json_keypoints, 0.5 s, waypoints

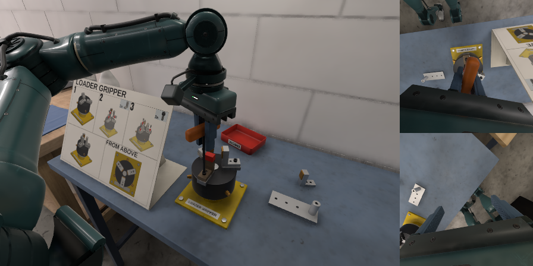R 346 -186 216, 0 -1 -100, -63 -77 0, 110. L 390 219 226, 0 -1 -100, 30 95 -1, 18. Base. Head 33 33. Camera 104 48 468, 70 45 -55, 54 -84 0
{"right": {"points": [345.5, -184.9, 336.3, 387.2, -135.7, 216.0, 304.8, -236.3, 216.6]}, "left": {"points": [390.2, 220.0, 345.9, 395.9, 237.0, 225.8, 384.5, 201.3, 226.1]}, "base": [0.0, 0.0, 0.000], "head": [0.573, 0.583]}

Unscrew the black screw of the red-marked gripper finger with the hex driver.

{"right": {"points": [346.3, -185.1, 335.5, 388.0, -135.9, 215.3, 305.6, -236.5, 215.8]}, "left": {"points": [390.9, 220.5, 337.9, 388.1, 229.1, 217.8, 392.4, 209.2, 218.0]}, "base": [0.4, 0.3, 0.000]}
